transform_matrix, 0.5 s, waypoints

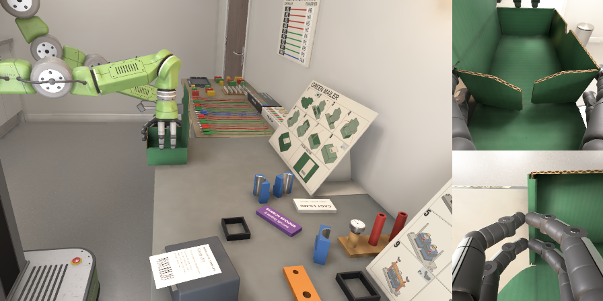R 552 -98 929, 0 -7 -100, -3 100 -7, 0, tips 18 -9 147, 18 5 146, -18 7 146, -18 -6 147. L 548 98 881, 0 -95 -32, -100 0 0, 126, tips 19 81 143, 18 -81 142, -18 -81 143, -18 80 143. Base. Camera 539 -1066 1353, 20 89 -41, 98 -18 7
right matrix: -1.000 -0.027 0.005 0.552 -0.027 0.997 -0.072 -0.098 -0.003 -0.072 -0.997 0.929; gripper: 0.000; thumb: 0.018 -0.009 0.147; index: 0.018 0.005 0.146; middle: -0.018 0.007 0.146; ring: -0.018 -0.006 0.147
left matrix: -0.004 -1.000 -0.002 0.548 -0.318 0.003 -0.948 0.098 0.948 -0.003 -0.318 0.881; gripper: 0.126; thumb: 0.019 0.081 0.143; index: 0.018 -0.081 0.142; middle: -0.018 -0.081 0.143; ring: -0.018 0.080 0.143
base: 0.000 0.000 0.000

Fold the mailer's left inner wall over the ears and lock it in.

right matrix: -1.000 -0.028 -0.002 0.551 -0.027 0.997 -0.074 -0.099 0.004 -0.074 -0.997 0.912; thumb: 0.018 -0.004 0.145; index: 0.018 0.000 0.144; middle: -0.018 0.002 0.145; ring: -0.018 0.001 0.144
left matrix: -0.004 -1.000 -0.002 0.548 -0.319 0.003 -0.948 0.098 0.948 -0.003 -0.319 0.881; index: 0.018 -0.080 0.143; ring: -0.018 0.081 0.143
